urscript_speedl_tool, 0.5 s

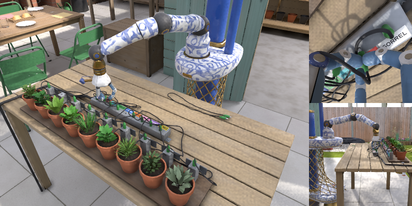R -269 677 984, 0 100 -1, 32 1 95, 14, tips 0 -4 132, 11 6 131, -25 15 142. Base. Camera 736, -1 58 81, 100 1 0

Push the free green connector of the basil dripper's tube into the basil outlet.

speedl(in_tool([-0.003, 0.014, 0.001, 0.00, 0.00, 0.00]), a=5)
rq_move(232)
set_thumb([0.000, 0.000, 0.000])
set_index([0.002, 0.002, -0.001])
set_middle([0.034, -0.021, -0.011])
set_base([0.000, 0.000, 0.000])
